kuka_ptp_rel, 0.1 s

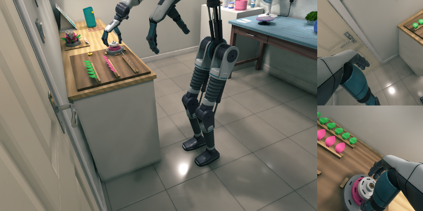R joints 82 98 -108 114 45 -23 44, 456 -581 896, 2 0 -100, 100 0 2, 81, tips 21 7 153, 33 108 155, 9 109 155. L joints 94 89 -79 139 78 -80 51, 419 350 1148, -30 0 -96, -96 0 30, 119, tips 22 14 152, 30 -130 154, 6 -130 154. Torso joints 554. Base. Camera 780 1089 1398, -30 -77 -56, -91 41 -7

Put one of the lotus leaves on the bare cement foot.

R: PTP_REL {A1 -0.04, A2 0.05, A3 0.14, A4 0.03, A5 0.23, A6 -0.06, A7 -0.21}
R: GRIP(80.6)
